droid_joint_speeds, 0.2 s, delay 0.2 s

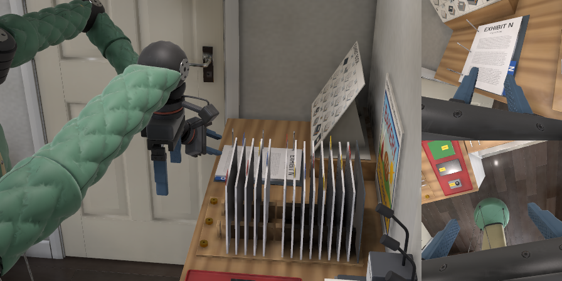R joints 97 48 -82 122 -79 98 -104, 624 -146 489, 0 0 -100, 0 -100 0, 110. L joints 62 84 -99 125 6 -77 60, 601 602 156, 59 59 -55, 10 -73 -68, 42. Torso joints 816. Base. Camera 869 -1154 1081, -14 88 -46, 99 15 -2

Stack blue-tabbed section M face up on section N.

[-0.01, 0.00, 0.00, 0.00, -0.01, -0.01, 0.00, 0.00, 0.45, -0.28, 0.15, 0.01, 0.85, -0.67, 0.68, 0.80, 0.006, 0.000, 0.000, 0.00]
